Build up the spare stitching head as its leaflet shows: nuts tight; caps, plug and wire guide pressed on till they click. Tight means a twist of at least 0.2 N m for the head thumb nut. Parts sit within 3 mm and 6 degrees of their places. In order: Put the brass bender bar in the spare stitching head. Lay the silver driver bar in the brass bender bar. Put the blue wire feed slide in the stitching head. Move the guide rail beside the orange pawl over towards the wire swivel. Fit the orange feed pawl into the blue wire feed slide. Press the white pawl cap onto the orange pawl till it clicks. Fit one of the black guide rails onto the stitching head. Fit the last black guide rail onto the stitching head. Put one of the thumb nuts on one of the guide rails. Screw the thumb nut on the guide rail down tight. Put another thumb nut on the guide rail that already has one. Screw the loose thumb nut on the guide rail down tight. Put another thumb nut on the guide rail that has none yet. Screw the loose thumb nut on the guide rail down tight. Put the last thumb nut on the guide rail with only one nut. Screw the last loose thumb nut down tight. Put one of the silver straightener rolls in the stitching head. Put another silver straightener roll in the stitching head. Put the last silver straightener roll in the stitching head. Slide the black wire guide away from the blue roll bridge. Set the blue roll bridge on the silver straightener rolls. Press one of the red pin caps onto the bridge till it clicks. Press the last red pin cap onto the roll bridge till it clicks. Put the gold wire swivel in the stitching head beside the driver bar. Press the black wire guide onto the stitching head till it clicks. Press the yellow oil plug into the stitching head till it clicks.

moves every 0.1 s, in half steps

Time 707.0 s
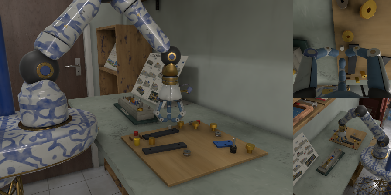C514 R524573468499600500492500400019t500482632i516509633m485509633e467452463

R500500500
hold
R500502500
R501508502499498498500
R504516502
R504522502
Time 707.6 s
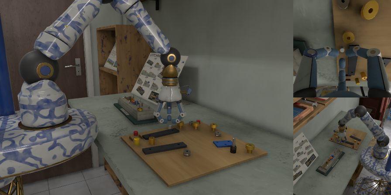C514 R525575469500600500493500400019t500482632i516509633m485509633e467453464

R503524500
R500520500
R500514500t500503500i497499500m502499500
R500510500t500505500i495498500m504498500
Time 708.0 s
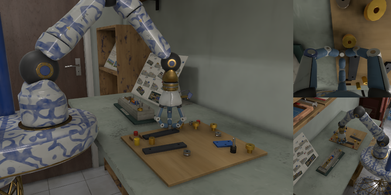C514 R525579468500600500493500400019t500483632i515509633m485509633e470455465

R500508500
Rt500504500i496498500m504497500
Rt500499500i500500501m501500500
Rt500501498i497499498m504498497
Rt500504497i494497496m507496495
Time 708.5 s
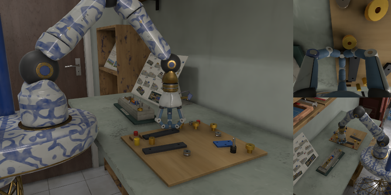C514 R525580468500600500493500400010t500486632i511506632m488507632e470456465

Rt500507496i492496494m509495493
Ri493496495
Rt500505497m507496495
hold
hold
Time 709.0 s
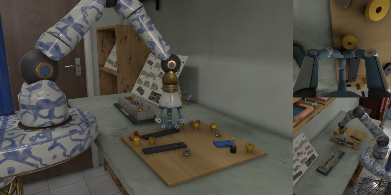C514 R525580468500600500493500400009t500488631i510506631m489507632e470456465

R500490500
R498478501500498500500
R494460509500492500500
R487448522500484500500
